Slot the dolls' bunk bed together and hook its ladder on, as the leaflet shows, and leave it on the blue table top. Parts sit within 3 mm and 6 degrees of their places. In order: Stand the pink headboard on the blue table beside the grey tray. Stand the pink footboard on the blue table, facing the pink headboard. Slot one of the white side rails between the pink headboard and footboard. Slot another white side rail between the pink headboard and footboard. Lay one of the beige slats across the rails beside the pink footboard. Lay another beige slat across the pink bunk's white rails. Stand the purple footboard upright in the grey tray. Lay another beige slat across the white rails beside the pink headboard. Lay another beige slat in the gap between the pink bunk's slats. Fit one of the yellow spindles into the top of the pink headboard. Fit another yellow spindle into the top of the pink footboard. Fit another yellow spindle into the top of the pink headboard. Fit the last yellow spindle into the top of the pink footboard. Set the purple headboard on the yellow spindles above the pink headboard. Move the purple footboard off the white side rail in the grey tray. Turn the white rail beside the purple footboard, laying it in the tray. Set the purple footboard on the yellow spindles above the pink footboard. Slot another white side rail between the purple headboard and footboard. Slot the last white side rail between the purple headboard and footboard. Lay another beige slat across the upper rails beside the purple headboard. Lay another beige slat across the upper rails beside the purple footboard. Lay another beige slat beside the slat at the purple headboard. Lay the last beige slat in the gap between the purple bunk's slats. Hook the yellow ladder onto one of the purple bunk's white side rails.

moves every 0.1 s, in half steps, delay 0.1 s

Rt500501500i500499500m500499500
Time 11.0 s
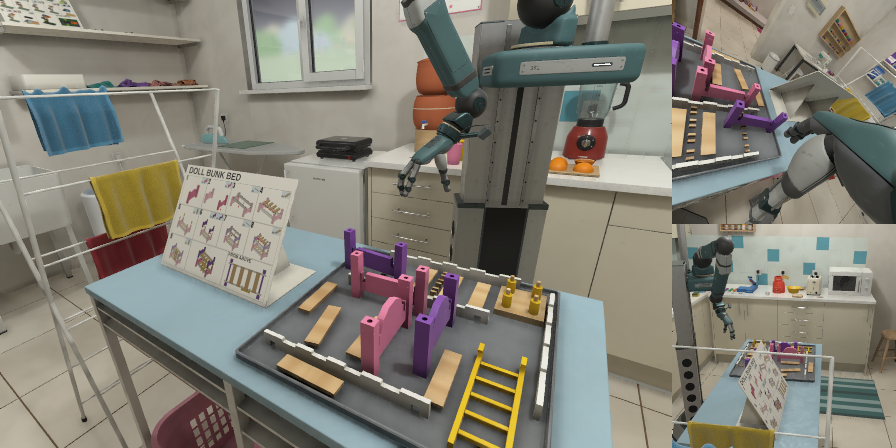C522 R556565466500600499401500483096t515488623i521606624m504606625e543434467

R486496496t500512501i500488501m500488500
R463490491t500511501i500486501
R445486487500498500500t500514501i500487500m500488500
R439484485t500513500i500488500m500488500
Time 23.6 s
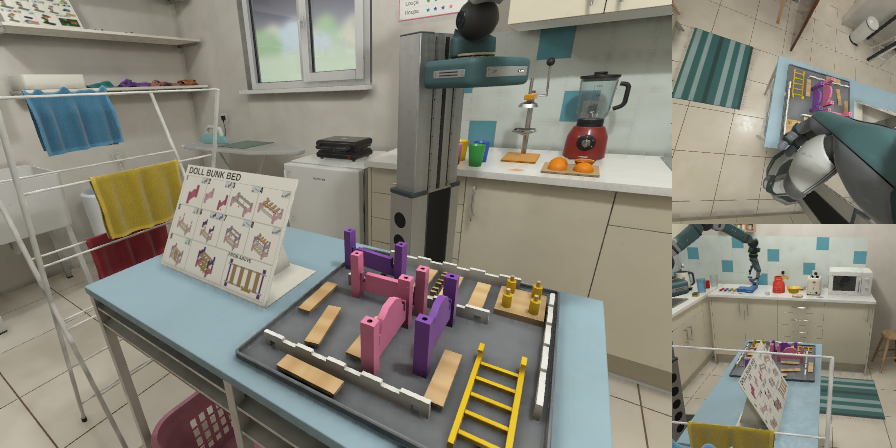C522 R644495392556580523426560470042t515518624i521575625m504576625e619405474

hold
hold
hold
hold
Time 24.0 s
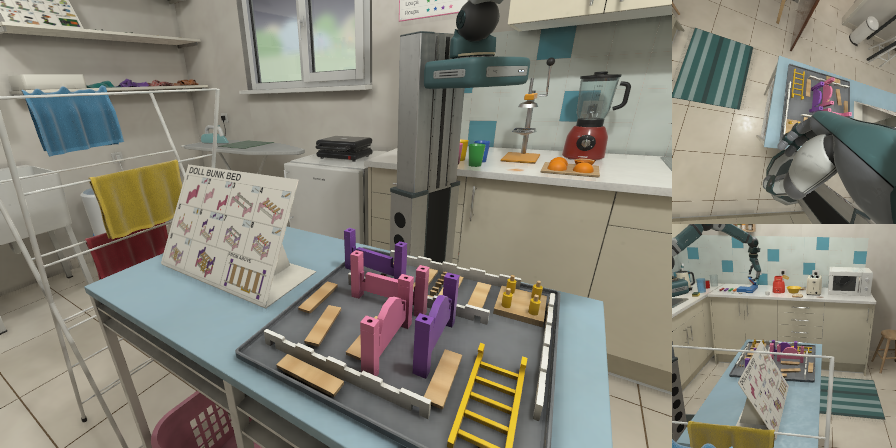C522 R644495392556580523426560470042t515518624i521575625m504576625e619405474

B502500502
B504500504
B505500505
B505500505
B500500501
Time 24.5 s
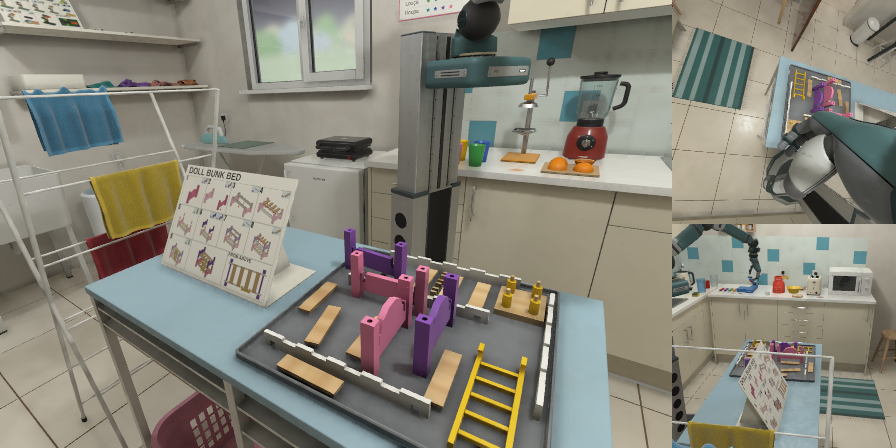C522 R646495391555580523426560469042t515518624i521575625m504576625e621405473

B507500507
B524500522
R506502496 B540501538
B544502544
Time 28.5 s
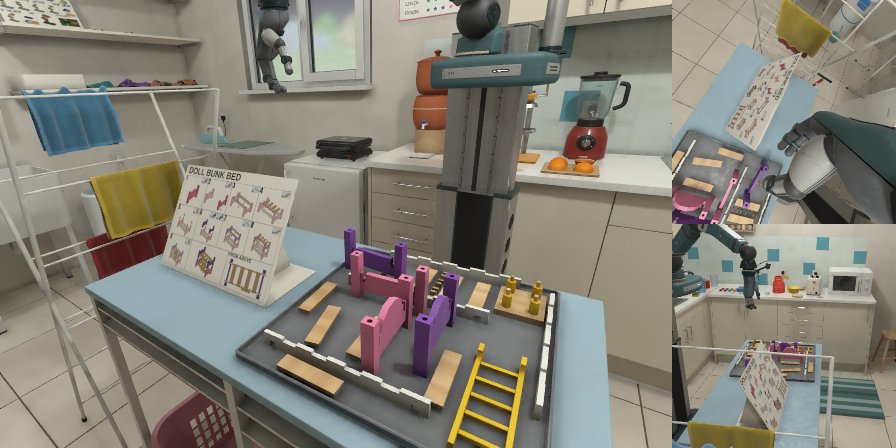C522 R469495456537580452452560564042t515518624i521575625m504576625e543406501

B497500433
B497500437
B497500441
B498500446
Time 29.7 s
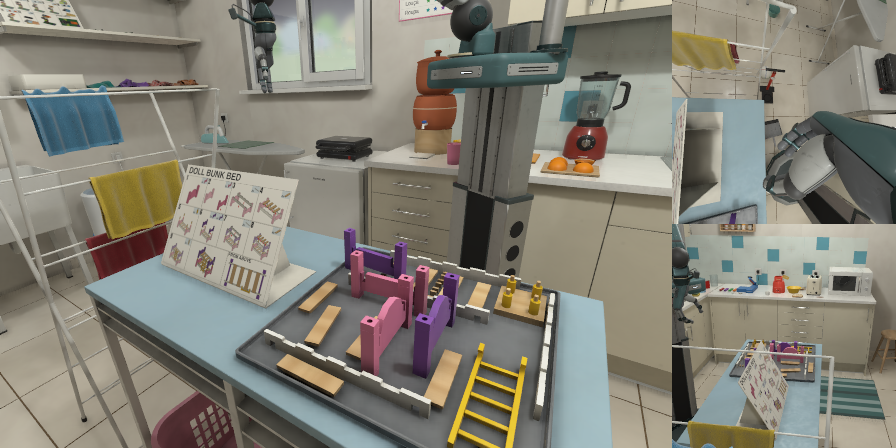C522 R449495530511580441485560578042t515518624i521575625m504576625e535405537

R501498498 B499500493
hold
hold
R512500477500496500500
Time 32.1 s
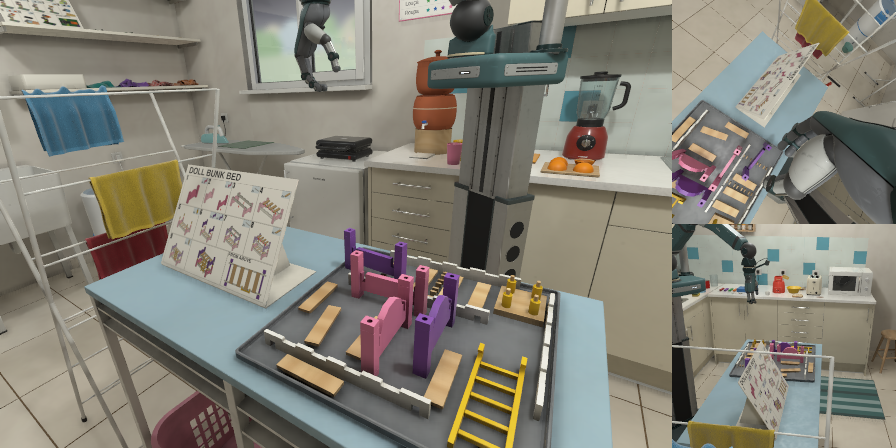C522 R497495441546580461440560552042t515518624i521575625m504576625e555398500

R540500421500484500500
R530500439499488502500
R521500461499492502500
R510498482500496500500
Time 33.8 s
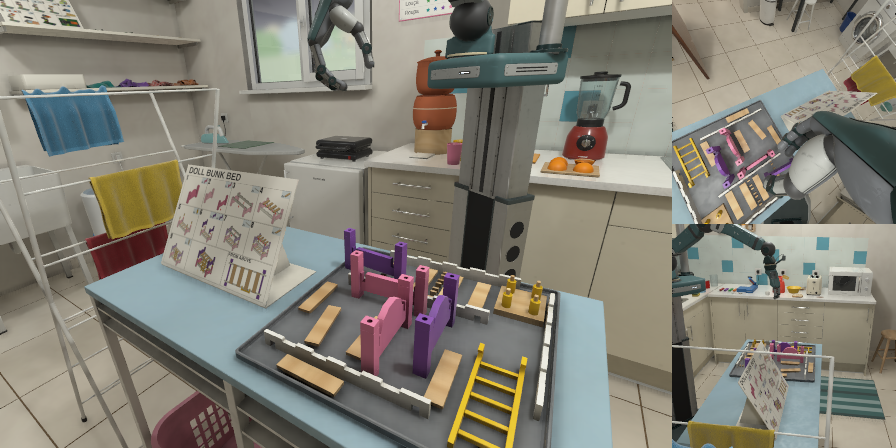C522 R507495408552583478417555512042t515518624i521575625m504576625e558407485

R504498456492468514500
R502498455492470514500
R503500458492470514500
R504498456492470514500
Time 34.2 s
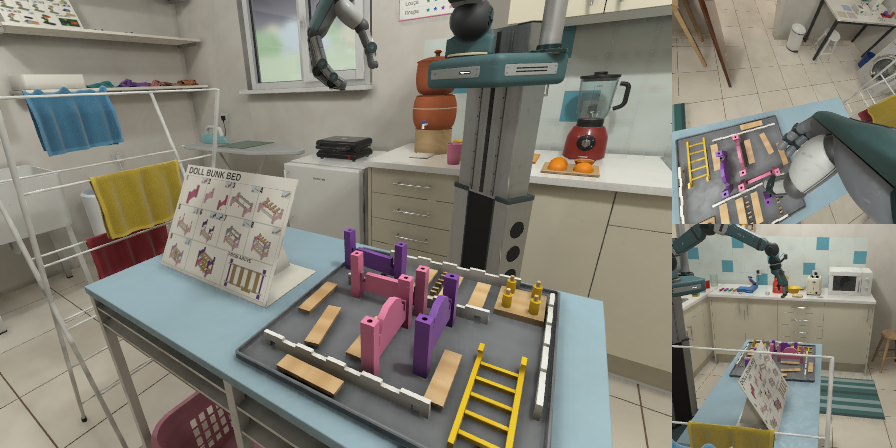C522 R507495398547587486412545485042t515518624i521575625m504576625e559411480

R504498456494470515500
R504500456494470515500
R504500456494470515500
R505498457494470515500
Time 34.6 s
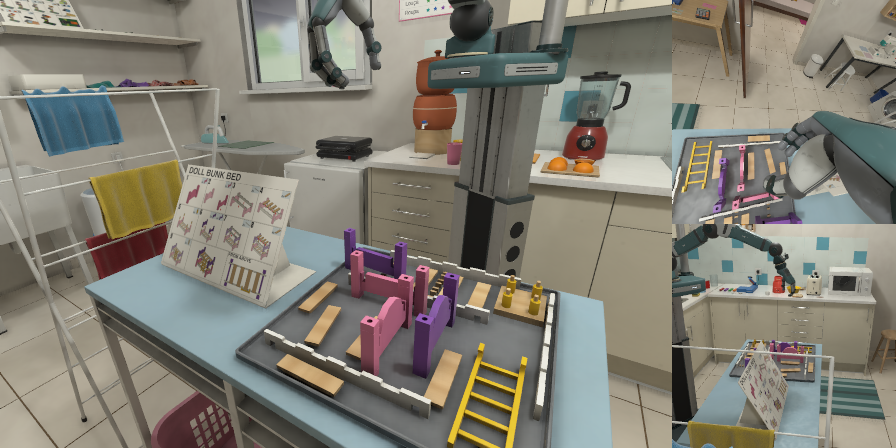C522 R508495390541591491413536465042t515518624i521575625m504576625e559414477

R505498457493472517500
R504498456493472517500
R504498456495470517500
R505500457495472517500
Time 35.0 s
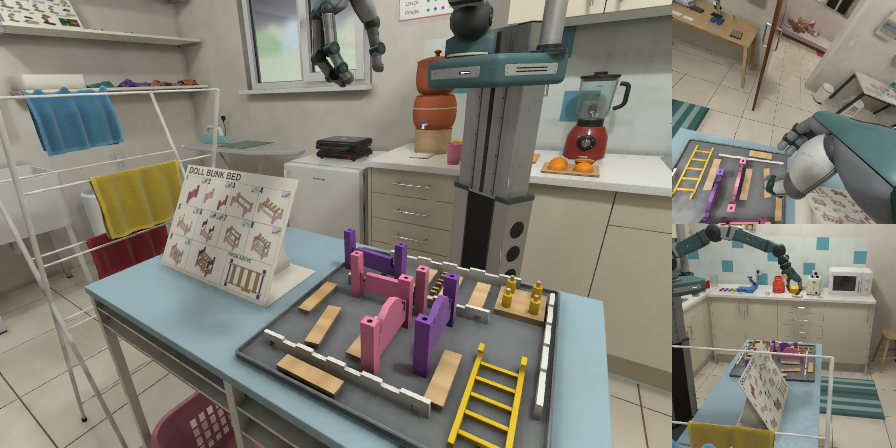C522 R508495380531595496420524445042t515518624i521575625m504576625e560419474

R505500457494472519500
R505498457494472519500
R505500457494474519500
R504500460495476517500
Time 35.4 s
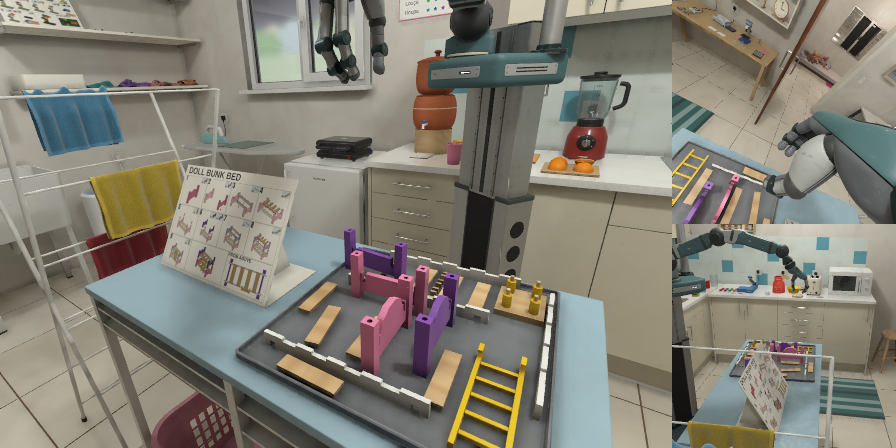C522 R508495371518598498432511428042t515518624i521575625m504576625e561425470

R503500467497478516500
R504500476497484512500
R503498484497490507500
R501500492498496504500
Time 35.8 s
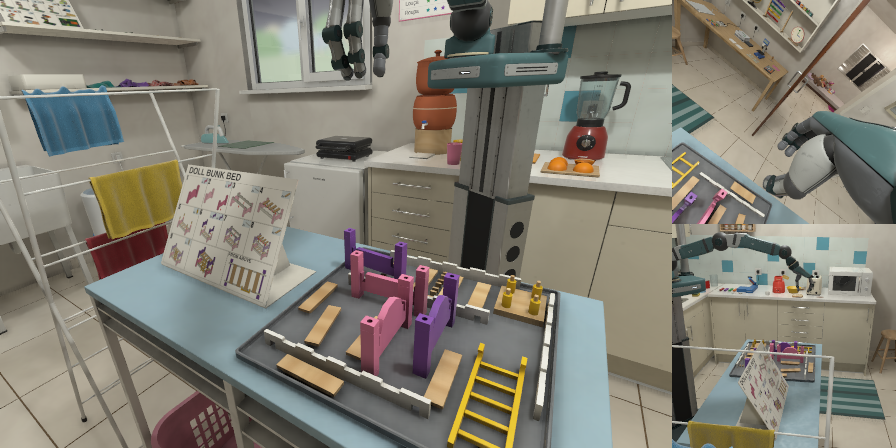C522 R509495363506600497444501417042t515518624i521575625m504576625e562431467

R501500498
hold
hold
hold
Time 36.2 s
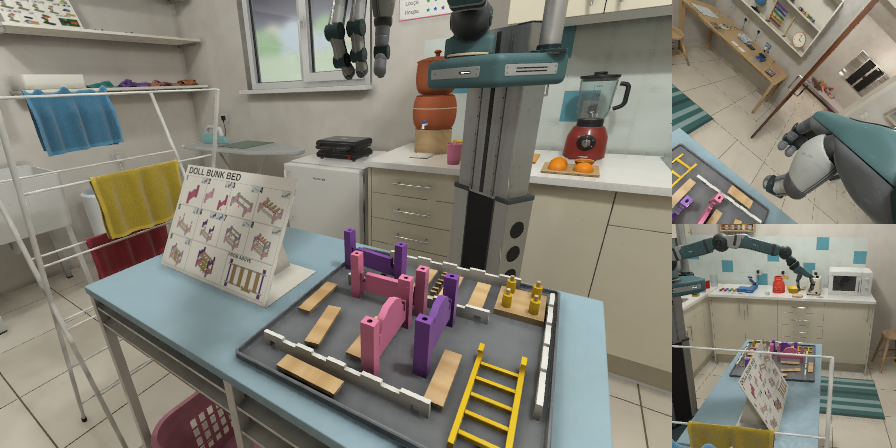C522 R509495362505600497445500417042t515518624i521575625m504576625e562431466

hold
R499504502
R499510502e500508500
R500518500e500520500
R500526500e500528500
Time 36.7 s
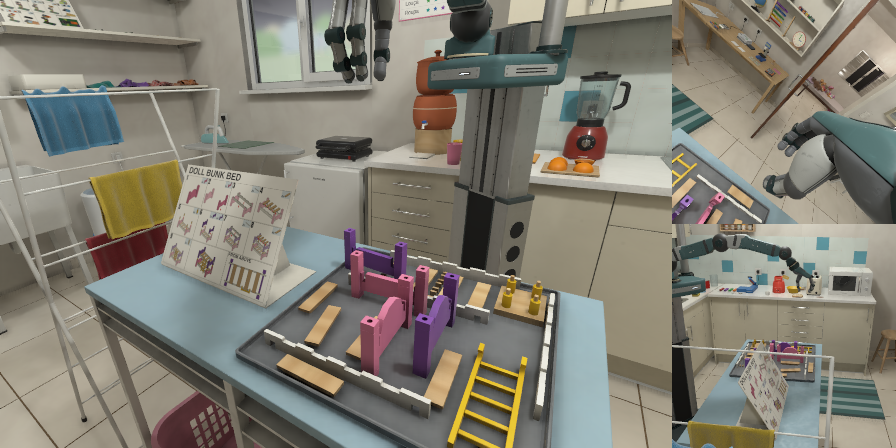C522 R509496362505600497445500417042t515518624i521575625m504576625e562432466

R500532500e500532500
R500538500e500536500
R500546500e500538500
R500542500e500536500
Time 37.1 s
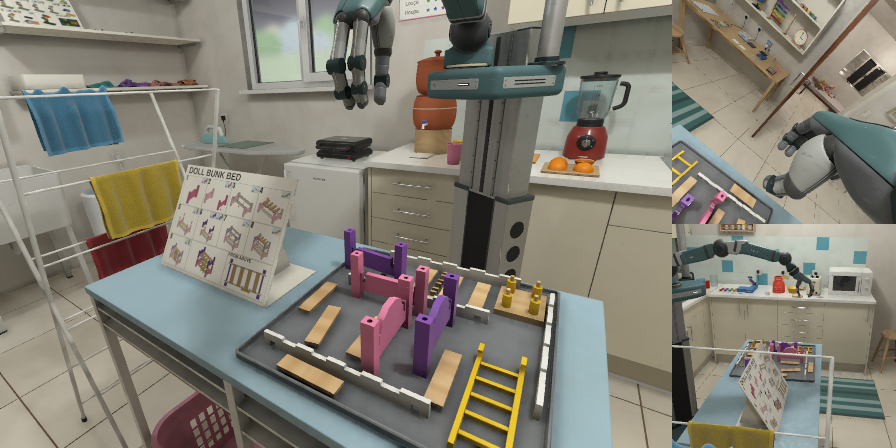C522 R509506362505600497445500417042t515518624i521575625m504576625e562441466

R499536502e500534500
R499534502e500536500
R500536500e500538500
R500534500e500536500
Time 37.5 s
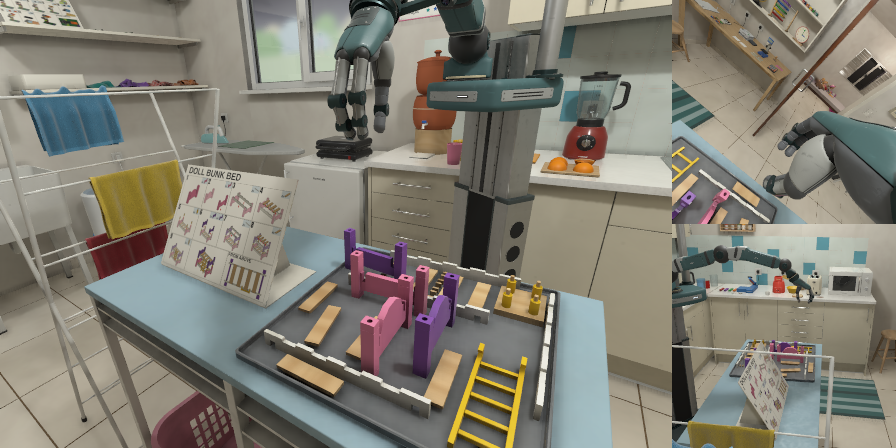C522 R509513362505600497445500417042t515518624i521575625m504576625e562447466

R500534500e502534501
R499534502e500534500
R499534502e500536500
R500538500e500538500
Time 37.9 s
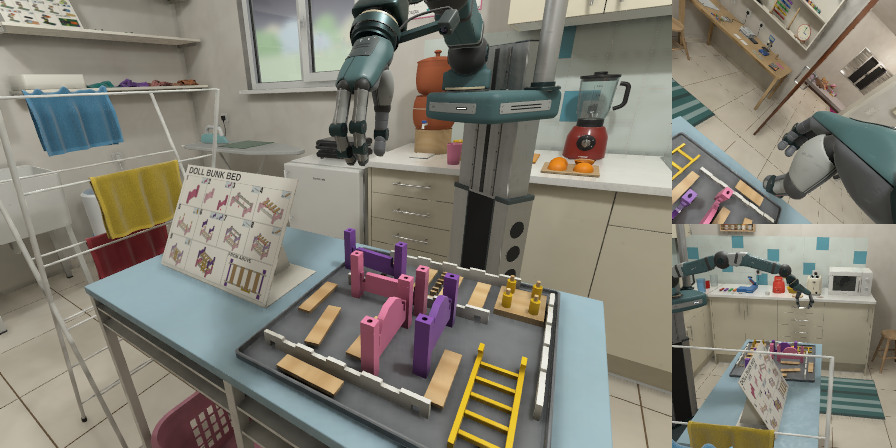C522 R509522362505600497445500417042t515518624i521575625m504576625e562457466

R500536500e500536500
R500534500e500534500
R500532500e500534500
R500534500e500534500
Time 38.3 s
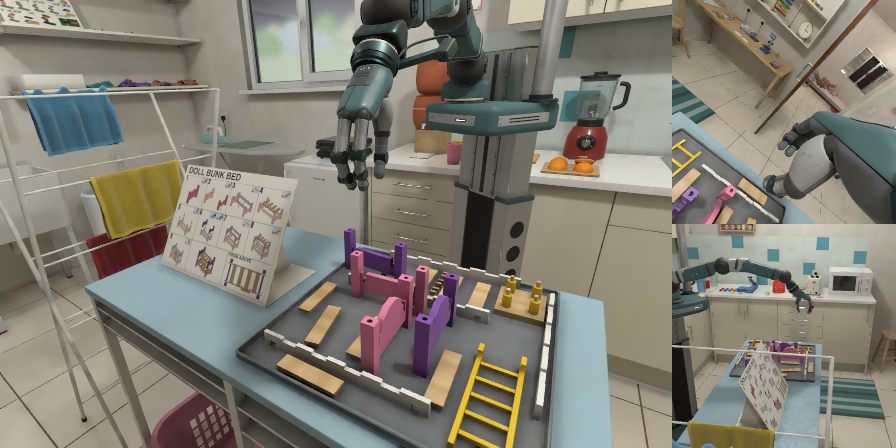C522 R509528362505600497445500417042t515518624i521575625m504576625e562463466

R500534500e500532500
R500528500e502530501
R501530503e502532501
R501538503e502538501
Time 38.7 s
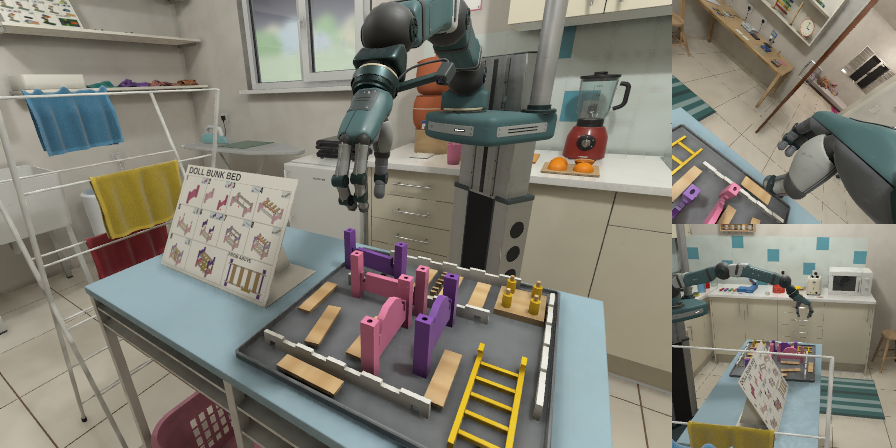C522 R509536362505600497445500417042t515518624i521575625m504576625e562472466

R500540500e500542500
R498538499e500540500
R500538500e500538500
R500536500e500536500
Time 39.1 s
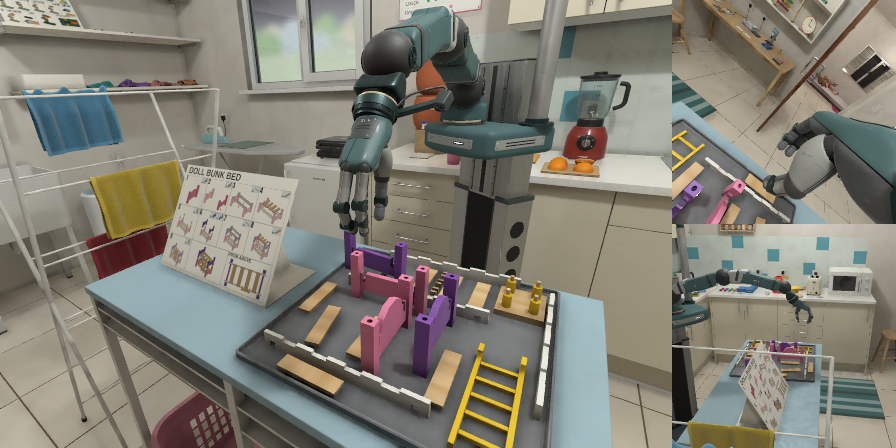C522 R509544362505600497445500417042t515518624i521575625m504576625e562478466

R500536500e500534500
R500532500e500532500
R499532502e500532500
R499532502e500534500
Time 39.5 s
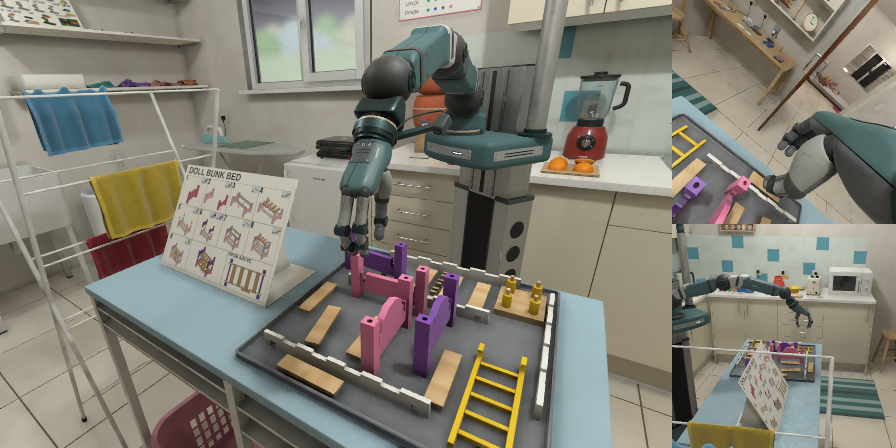C522 R509552362505600497445500417042t515518624i521575625m504576625e562486466

R500536500e500536500
R500532500e500534500
R500532500e502534501
R500534500e500534500
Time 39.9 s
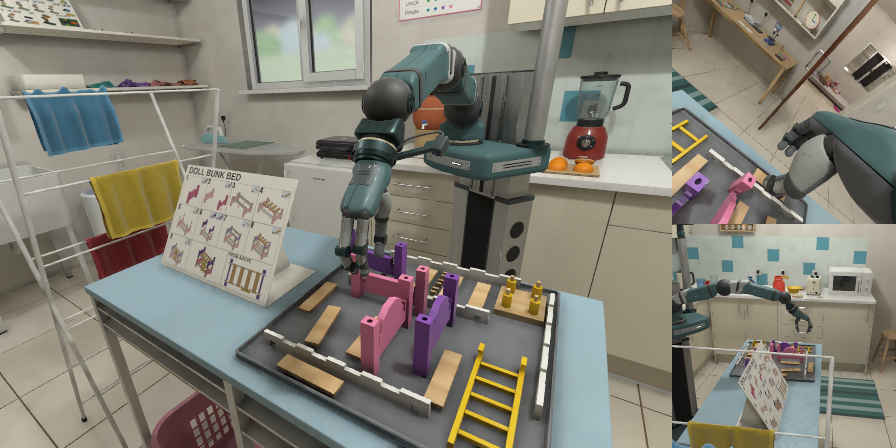C522 R509559362505600497445500417042t515518624i521575625m504576625e562494466

R500532500e500532500
R500532500e502532501
R501534503e502534501
R499536502e502538501
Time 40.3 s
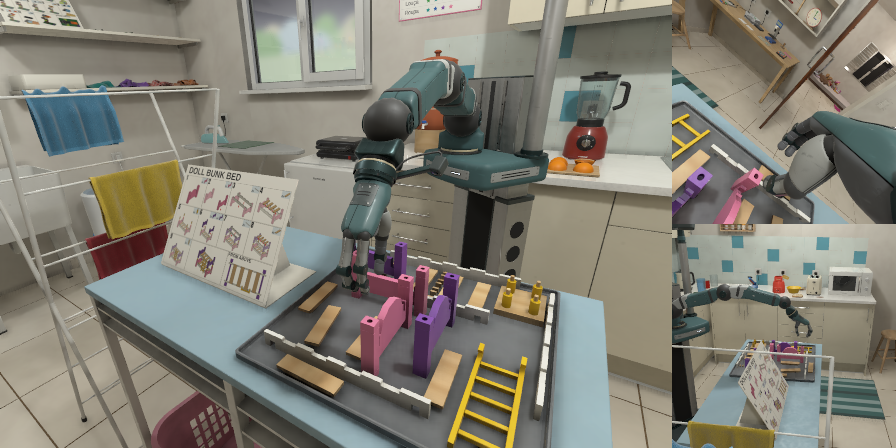C522 R509567362505600497445500417042t515518624i521575625m504576625e562501466

R500536500e500540500
R500532500e500538500
R500526500e502532501
R500516500e500522500
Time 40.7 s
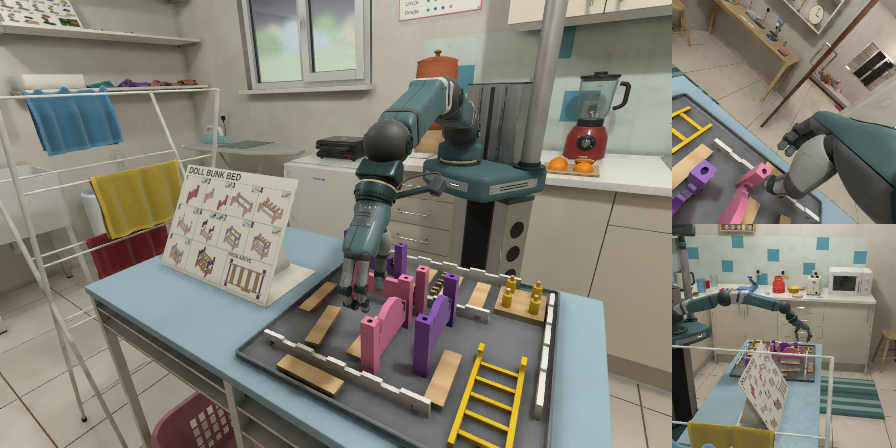C522 R509574362505600497445500417042t515518624i521575625m504576625e562509466

R500508500e502512501
hold
hold
hold
hold
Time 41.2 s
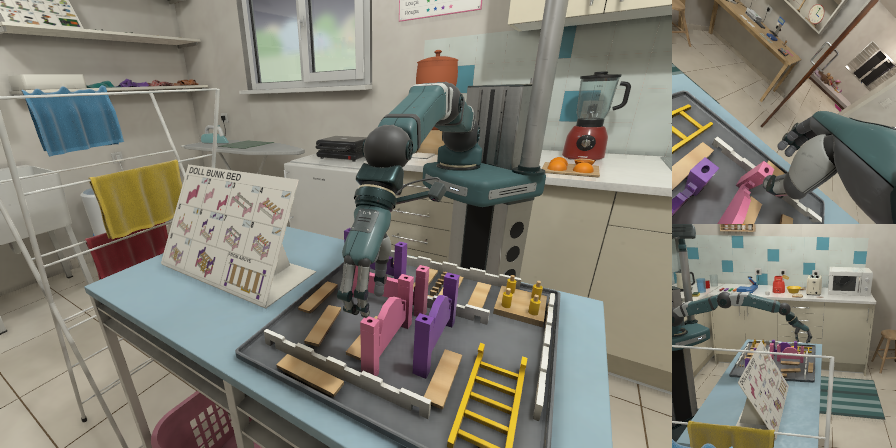C522 R509576362505600497445500417042t515518624i521575625m504576625e562512466

R500524500
R500544500
R500552500
R502552501
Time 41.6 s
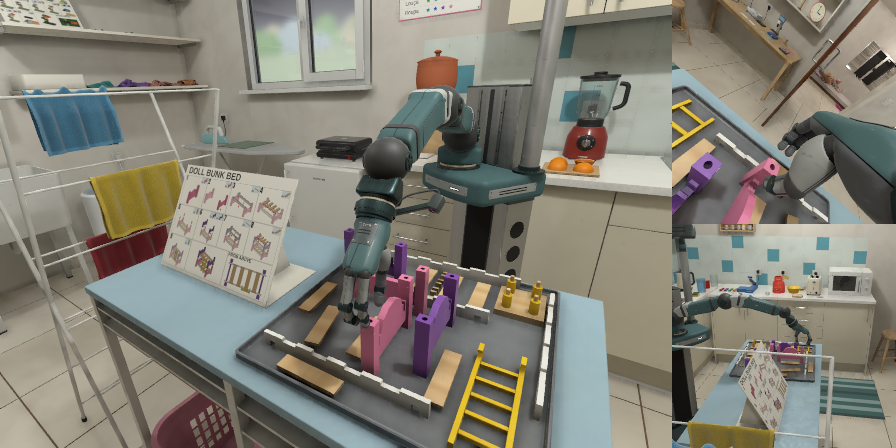C522 R509582362505600497445500417042t515518624i521575625m504576625e562514466

R500542500
R500528500
R500514500
hold
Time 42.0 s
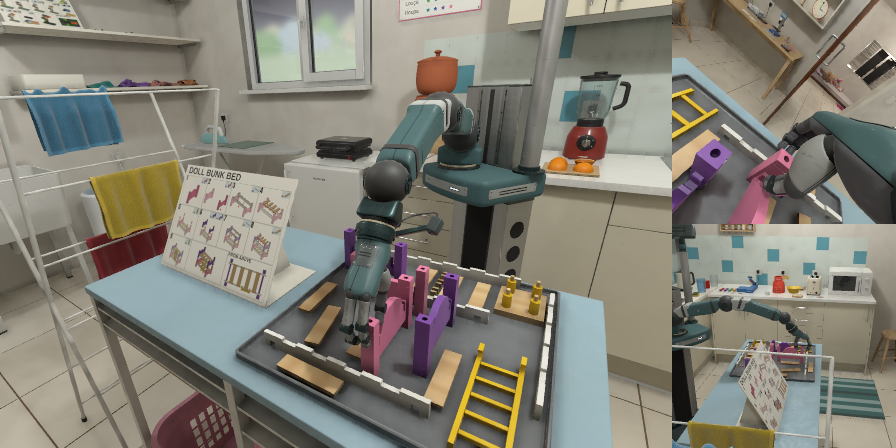C522 R509590362505600497445500417042t515518624i521575625m504576625e561518465

hold
Rt500505500i500496500m500495500
R499500502
Ri500495500m500495500
Rt500504500i500496500m500495500
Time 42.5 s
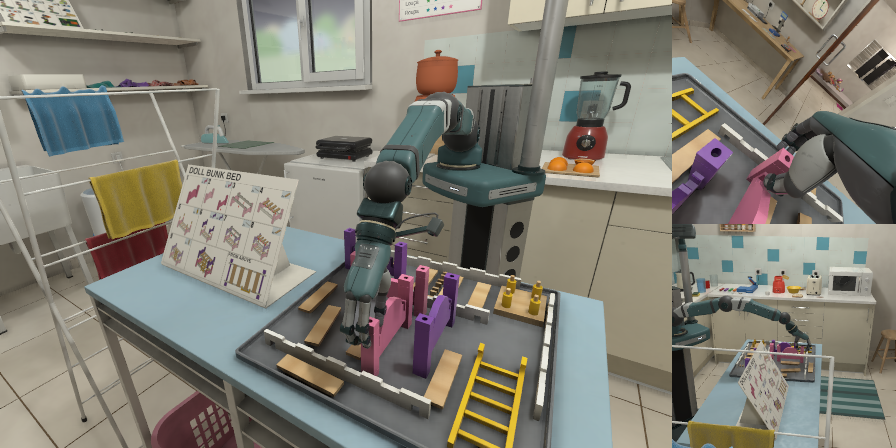C522 R509590362505600497445500417035t515522624i521573625m504572625e561518465

R500500500i500496500m500495500
Rt500503500i500496500m500495500
Rt500504500i500496500m500495500
Ri500496500m500495500
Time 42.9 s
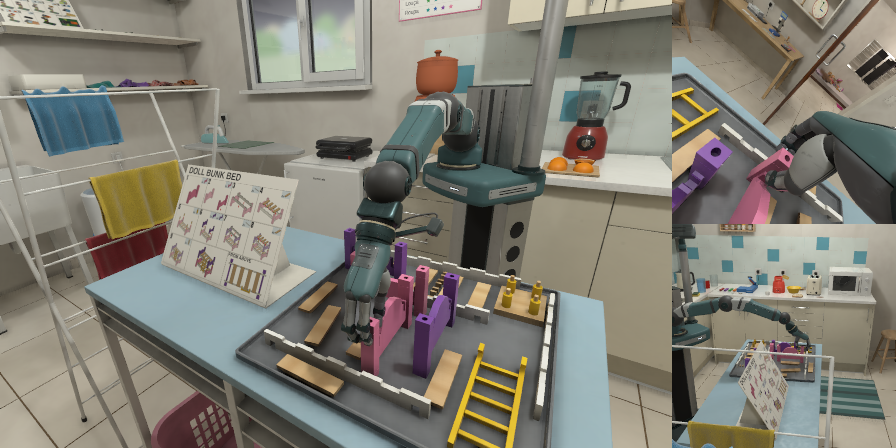C522 R509590362505600497445500417026t515525624i521568625m504566625e561518465

Rt500504500i500495500m500495500
Rt500504500i500495500m500501500
Rt500504500i500495500m500502500
Rt499500500i500499500m500498500
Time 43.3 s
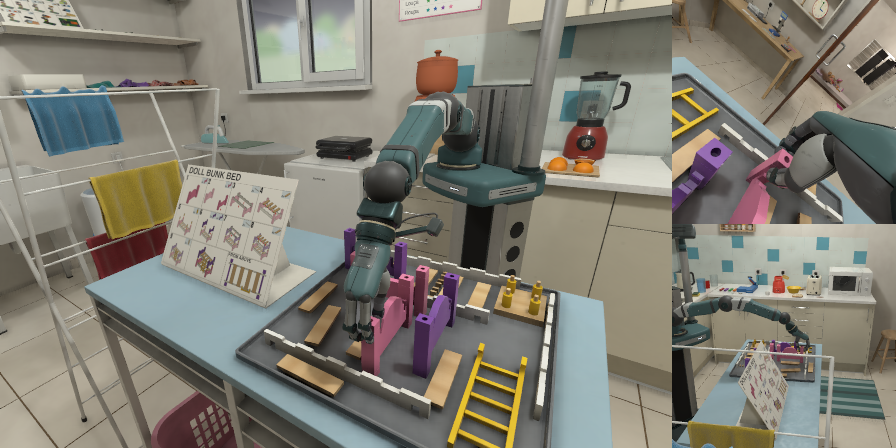C522 R509590362505600497445500417018t515529624i521562625m504562626e561518465

Rt500506498i500496498m500495499
Rt501512496i500493497m500494498
Rt501516495i499490497m500494498
Ri499491497m500495498
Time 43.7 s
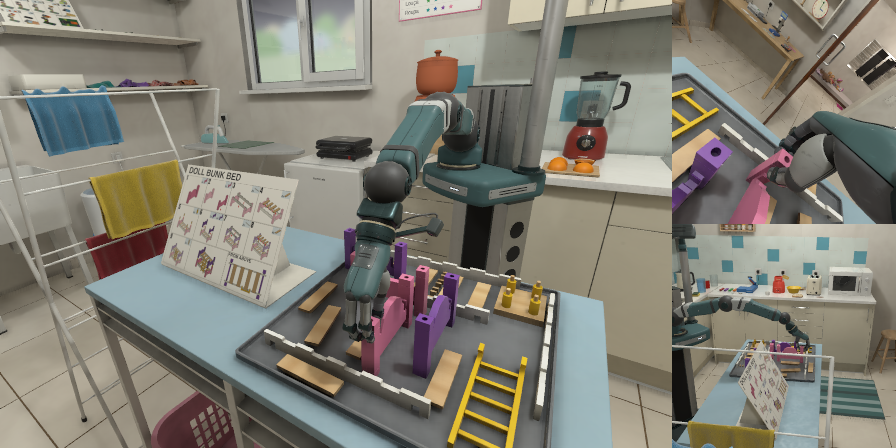C522 R509590362505600497445500417015t515531624i521561625m504561625e561518465

Rm500494498
hold
Rt502515496
hold
Rt503515496
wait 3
Rt501515495
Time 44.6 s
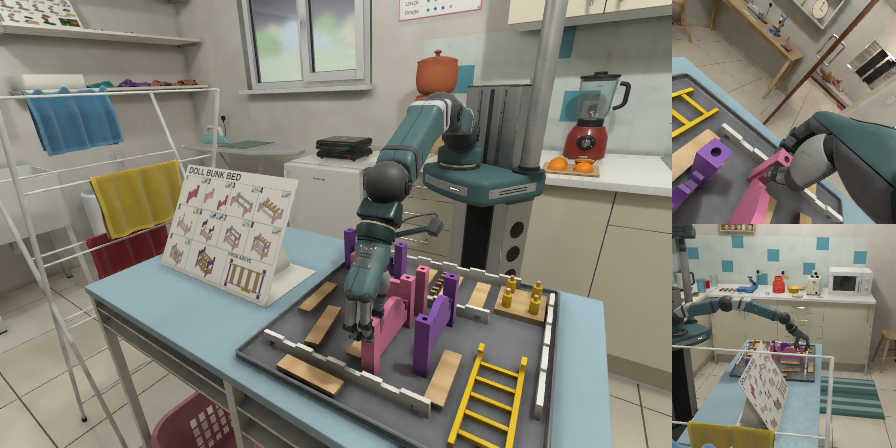C522 R509590362505600497445500417015t516531624i521561625m504561625e561518465

hold
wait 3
R500476500
R500450500
R500434500
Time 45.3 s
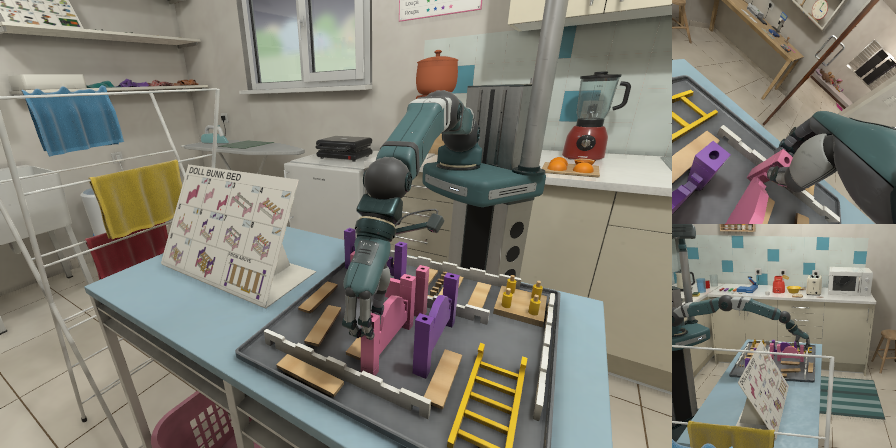C522 R509587362505600497445500417015t515531624i521561625m504561625e561517465

R499426502
R499412502
R499402508
R497404527501502498500
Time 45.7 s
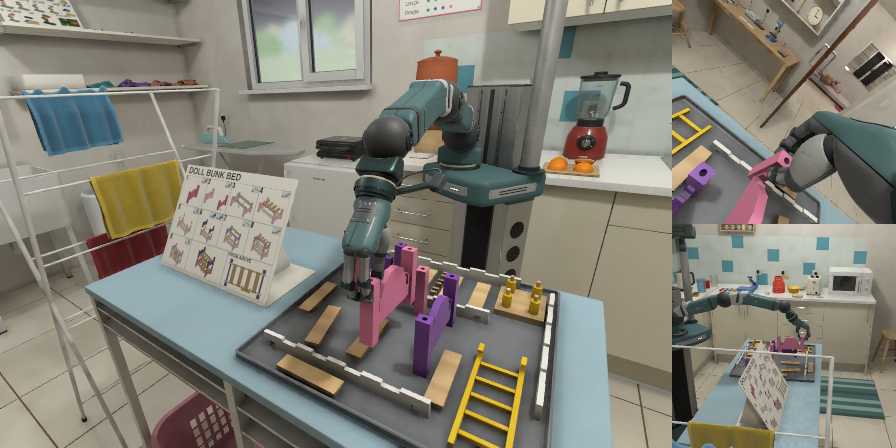C522 R509569362505600497445500417015t516530624i521560625m504560625e562511467

R493414551503504499500
R490432574503506499500
R487448588503510499500
R484466598503512497500
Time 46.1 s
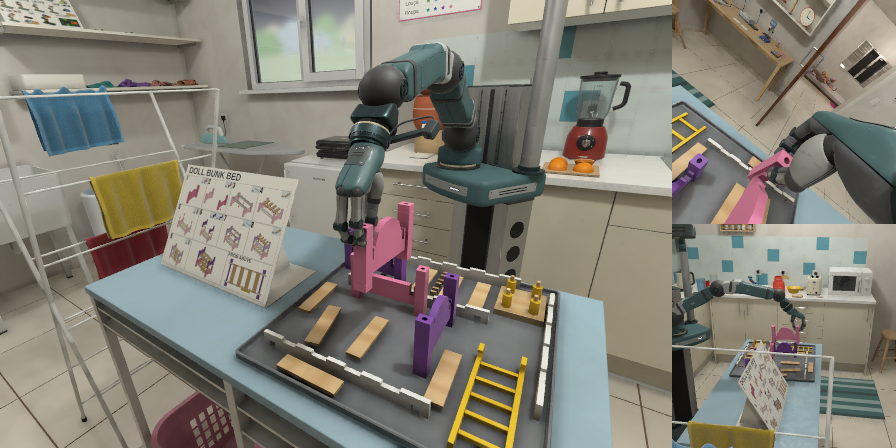C522 R507553374505600497442501419015t516530624i521560625m504560625e564495475

R485478602503512497500
R483486606503512497500
R481488605503512497500
R479490604503512497500
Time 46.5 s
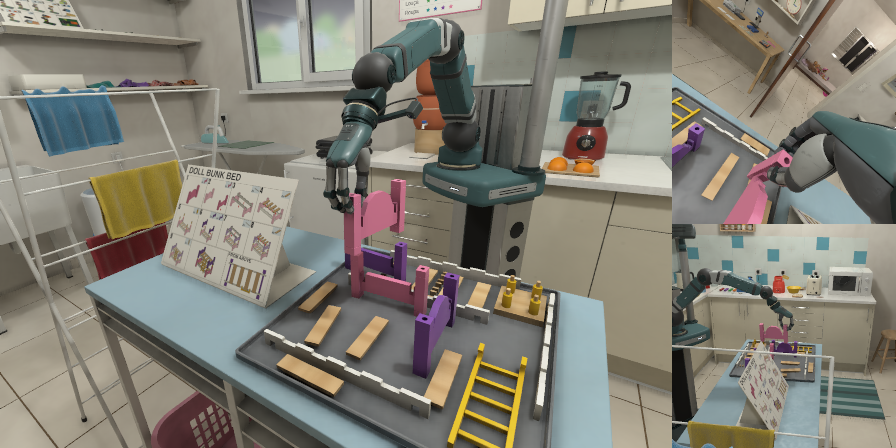C522 R504548400506600498433502426015t516530624i521560625m504560625e569475494

R479492604503514497500
R478492604503514497500
R475492605503516497500
R474496606503516497500
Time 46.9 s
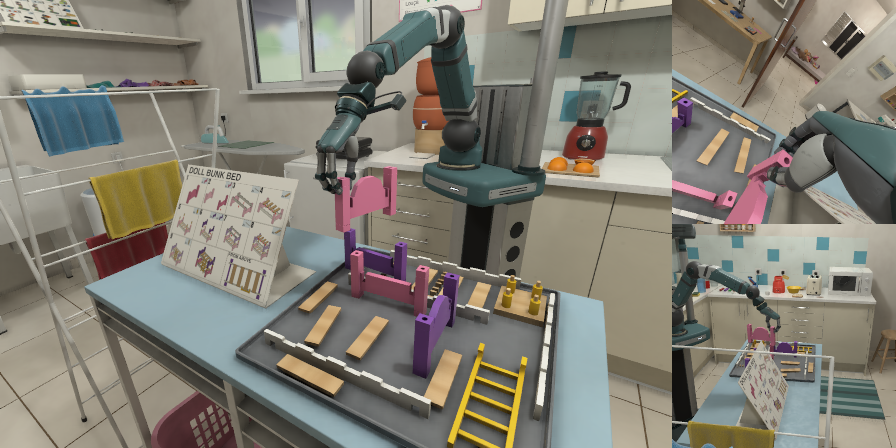C522 R500546419507600498427504432015t516530624i521560625m504560625e572468503

R472498606503518497500
R469500604503518497500
R465502602503520497500
R459506602503520497500
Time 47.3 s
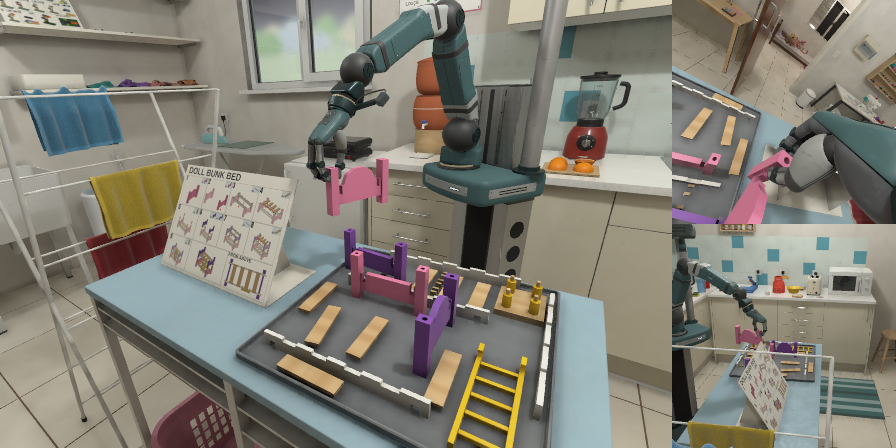C522 R495546441508600498418506443015t516530624i521560625m504560625e575462514

R455508600503520497500
R452514593503520497500
R450520583502520496500
R450524566502516496500
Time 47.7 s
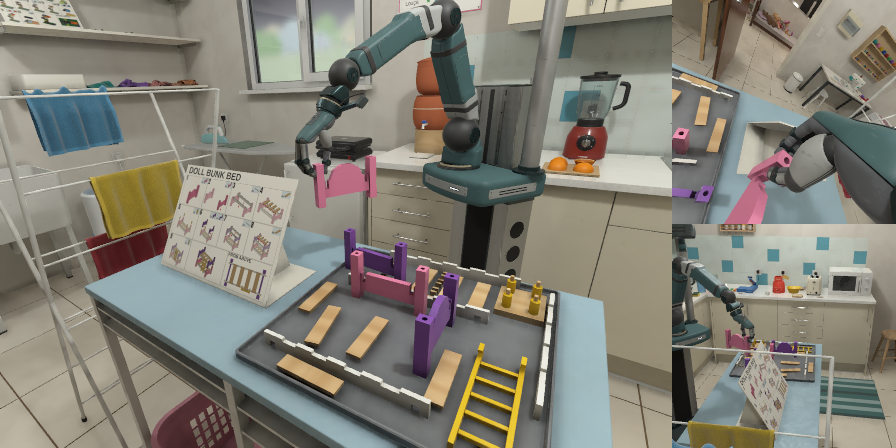C522 R486548462510599498410508456015t516530624i521560625m504560625e575461521

R454528552501512498500
R454544546501512498500
R455562544501512498500
R463582536501508498500
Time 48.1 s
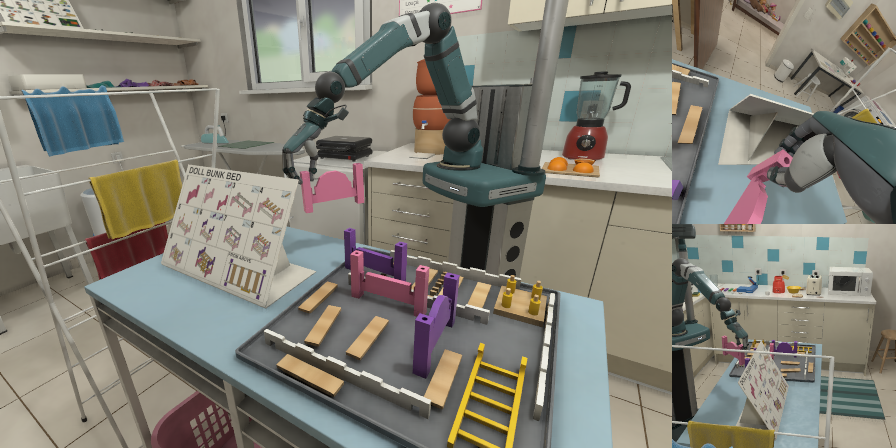C522 R476557472511599497406510466015t516530624i521560625m504560625e569463521

R475594524500506500500
R488594512500502500500
R496586505
R499566502500500500500
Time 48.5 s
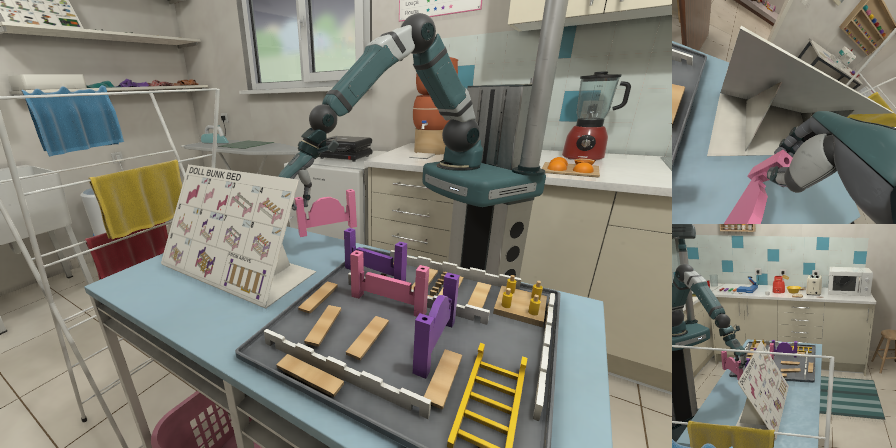C522 R472577476512599498405511470015t516530624i521560625m504560625e558469518

R501544503
R501522503
hold
hold
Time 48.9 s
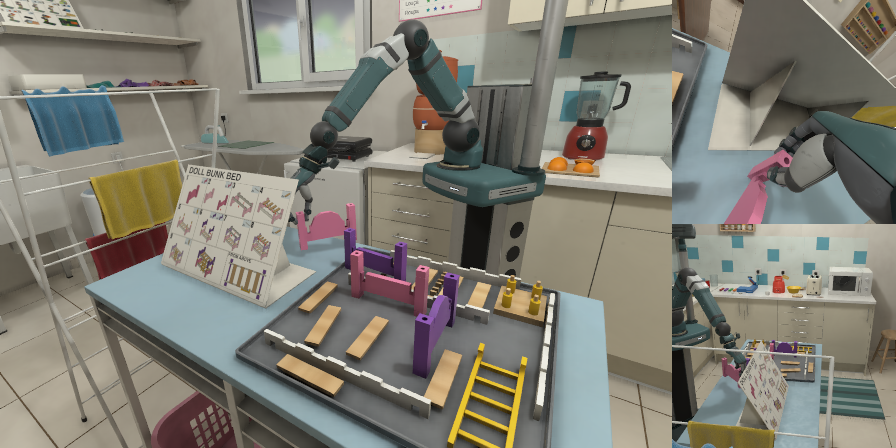C522 R471585477512599497405510470015t516530624i521560625m504560625e553473517

hold
R501508498502498494500
R501520498504498491500
R498524499504498491500
R498520499503498493500
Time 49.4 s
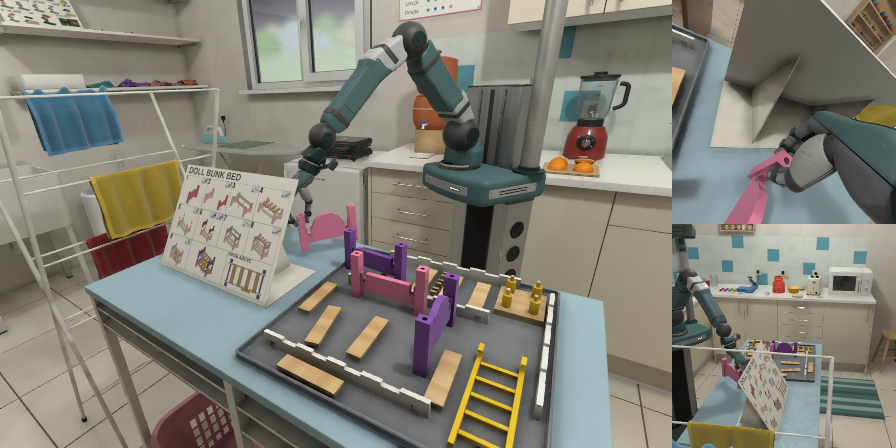C522 R472587477515599499406514469015t516530624i521560625m504560625e552474516

R500516500
R500512500
R500508500
hold
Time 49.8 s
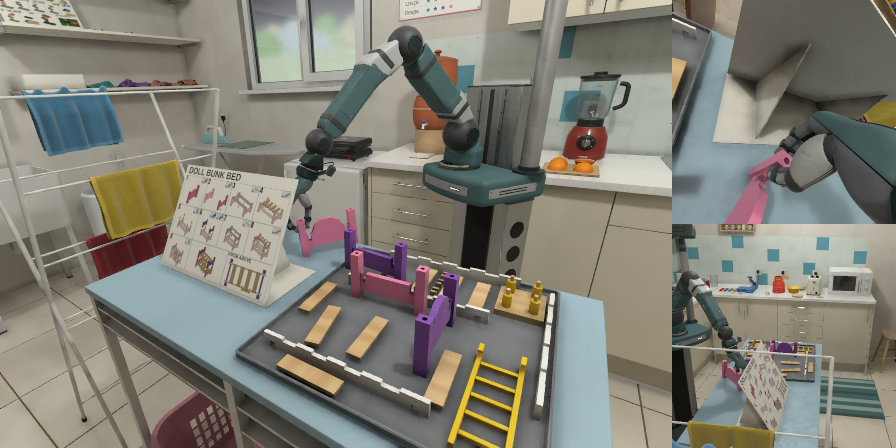C522 R471591476518598501407517469015t516530624i521560625m504560625e549477515

hold
R500500500500500500500t501512497i500494498m500496499
Rt500504499i500498499m500499499
Rt500499500i500501500m500501500
Rt500497500i500503500m500503500
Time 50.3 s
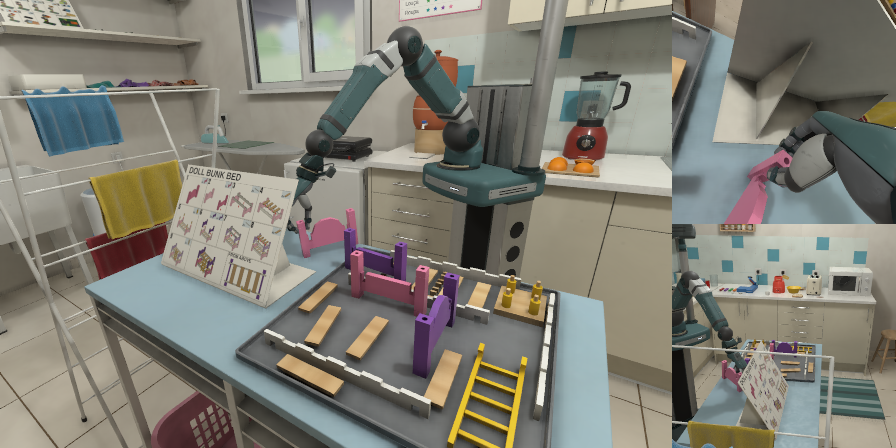C522 R471592476517598501406517469016t516530624i521560625m504560625e549477515

Rt500496499i500505500m500505500
Rt500488500i500514501m500515500
Rt500491500i500512501m500512500
hold
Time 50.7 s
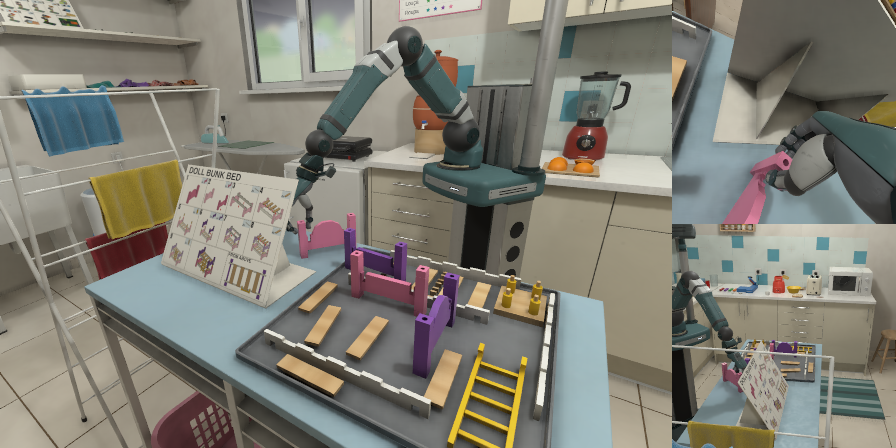C522 R471592476518598501406517469028t515524624i521567625m504567625e549477514

Rt500499500
hold
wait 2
R500500500502500494500
R498500499505500489500
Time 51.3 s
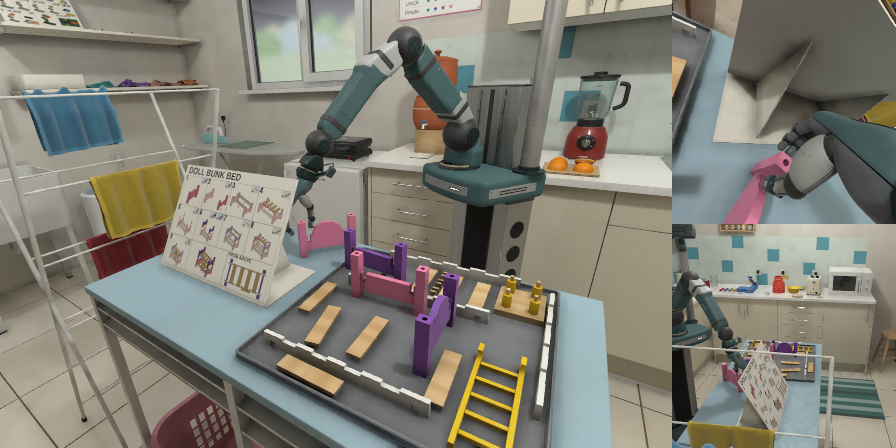C522 R472592476518598501407518469042t515518624i521575626m504575625e549477514

R498500499506500485500
R498500499507500483500
R498500499507500483500
R496500498506500485500
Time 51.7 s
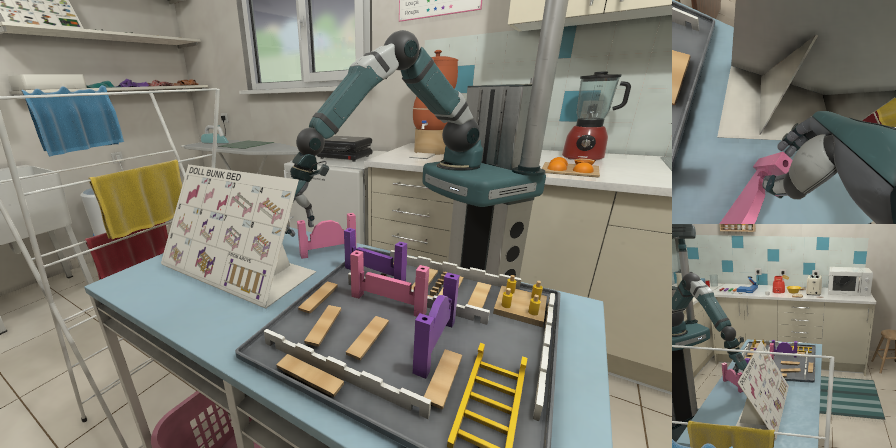C522 R472592476529595506409530470042t515518624i521575626m504575625e546479513

R498500499506502485500
R498500499506502485500
R497500501506500485500
R497500501507500483500
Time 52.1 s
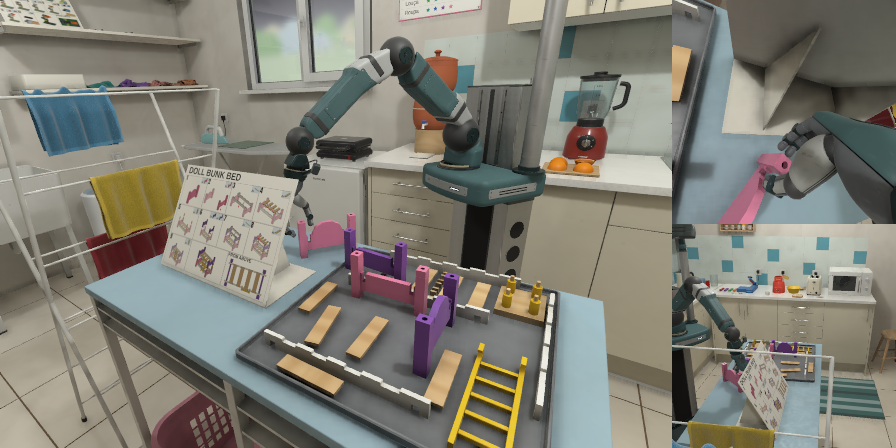C522 R471592476541590511414543473042t515518624i521575626m504575625e542484512

R498502499507500483500
R496502498506500485500
R498502499506500485500
R498500499506502485500
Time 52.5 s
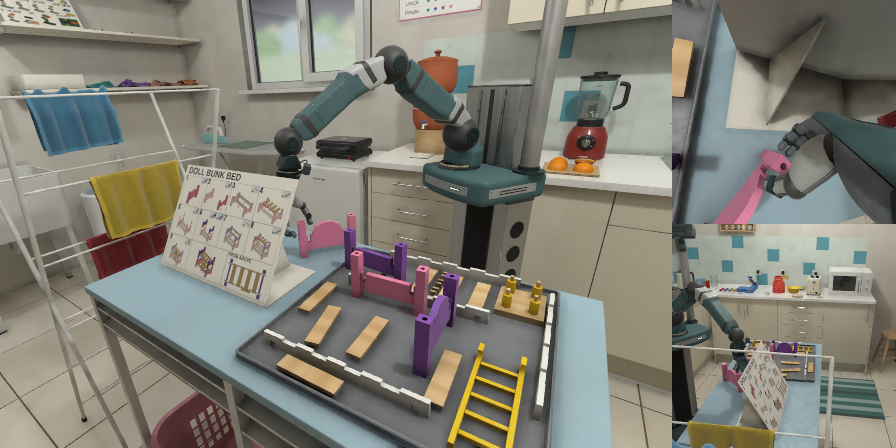C522 R471592476551585514419553475042t515518624i521575626m504575625e539488510

R498500499505502487500
R498502499504500491500
R500500500
hold
